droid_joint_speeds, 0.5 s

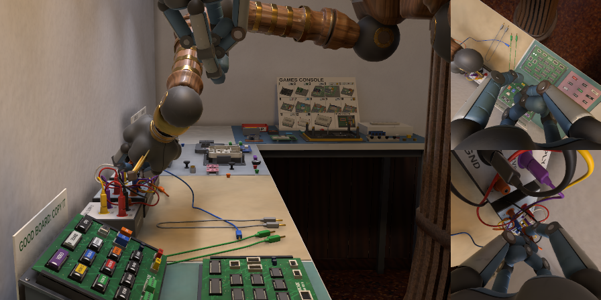R joints -2 101 -122 89 73 -105 149, 721 -37 123, 42 -71 -57, 28 -49 82, 0, tips 0 20 148, 13 -1 175, 0 -24 107, -12 2 177. L joints 73 103 -75 105 129 -101 26, 540 367 363, -23 -30 -93, -96 25 15, 0, tips 0 -20 148, 20 0 179, 0 24 107, -20 0 179. Torso joints 300. Base. Camera 581 1174 383, -6 -98 -18, -100 6 0

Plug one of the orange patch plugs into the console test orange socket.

[0.05, -0.03, 0.03, 0.05, -0.05, 0.09, 0.03, 1.00, 0.000, 0.000, 0.000, 0.000, 0.000, 0.000, 0.000, 0.000, 0.000, 0.000, 0.000, 0.000, 0.00, 0.00, 0.00, 0.00, 0.00, 0.00, 0.00, 1.00, 0.000, -0.001, 0.004, 0.000, 0.000, 0.000, 0.000, 0.000, 0.000, 0.000, 0.000, 0.000, 0.000, 0.000, 0.000, 0.000]
